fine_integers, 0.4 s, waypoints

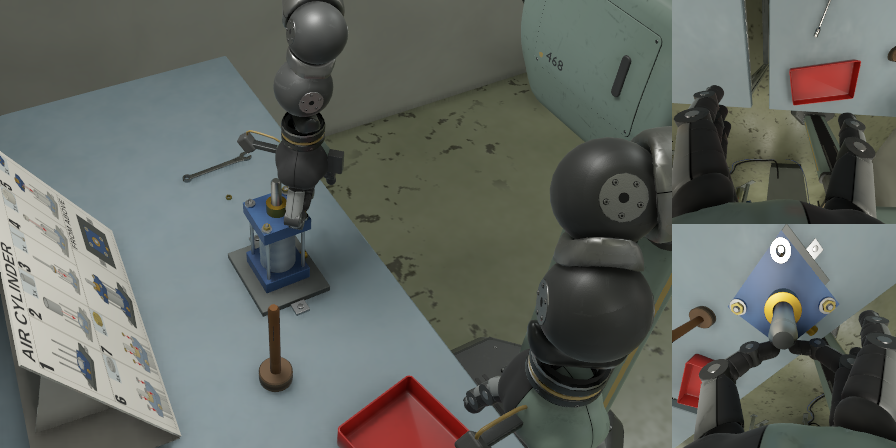R 490 -135 154, 0 0 -100, -67 -74 0, 8, tips 0 -14 129, 23 86 141, 0 12 131, -23 87 140. L 537 401 340, 0 0 -100, 0 -100 0, 126, tips 0 76 145, 23 -74 147, 0 -74 147, -23 -74 147. Base. Camera 866 606 996, -35 -60 -72, -88 47 4
48971,-13497,15427,-29317,11209,1,807,0,-1357,12913,2303,8647,14067,0,1221,13095,-2303,8702,14029,53654,40138,33964,31402,-10,-36,12610,0,7572,14487,2303,-7408,14654,0,-7408,14654,-2303,-7408,14654,0,0,0

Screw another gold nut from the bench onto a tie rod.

48907,-13418,15381,-30045,8987,69,838,0,-1378,12908,2303,9881,13201,0,1176,13085,-2303,10036,13112,53623,40095,34057,31410,-7,-14,12610,0,7572,14487,2303,-7408,14654,0,-7408,14654,-2303,-7408,14654,-13,-9,-1
